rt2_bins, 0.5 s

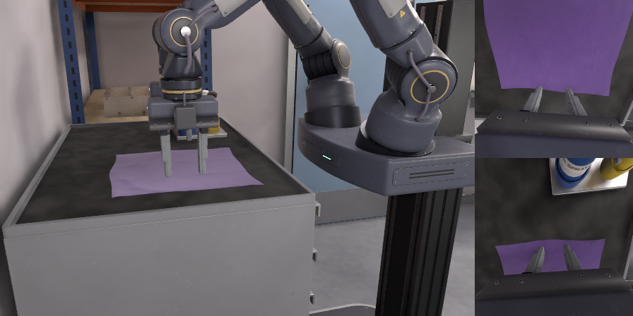R 526 4 999, 0 0 -100, -100 1 0, 38. L 543 240 998, 0 0 -100, -100 3 0, 47. Base. Camera 625 897 1216, -25 -92 -29, -97 26 0

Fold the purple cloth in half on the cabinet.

0 134 130 127 127 127 123 167 128 128 128 128 128 128 147 128 128 128
